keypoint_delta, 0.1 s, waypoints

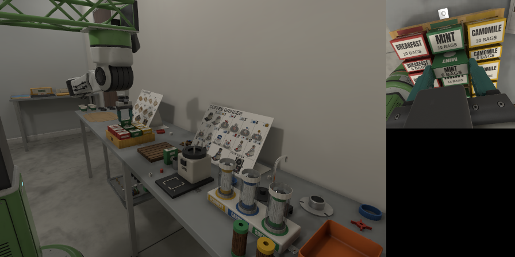R -455 357 1343, 1 100 -2, 79 0 61, 65. Base. Camera 483, 0 30 95, 100 -1 0

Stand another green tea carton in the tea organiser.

R501521498501501507495501501 B500500500
